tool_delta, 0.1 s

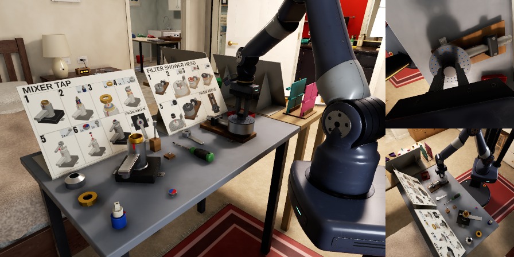R 203 365 998, -1 100 0, -66 0 75, 29. Base. Camera 1271, 0 40 92, 100 -1 0

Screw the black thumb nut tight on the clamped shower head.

R499500499500500557491
